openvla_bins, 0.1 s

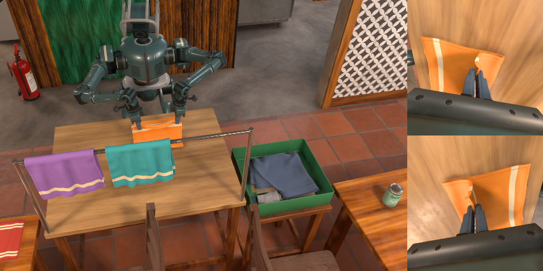R -331 -45 1959, 12 70 71, -22 -68 70, 4. L -138 -76 1998, -14 73 67, 22 69 -69, 5. Base. Camera 2242, 1 -72 -69

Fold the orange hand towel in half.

128 128 128 128 128 128 0 128 128 128 128 128 128 0 128 128 128
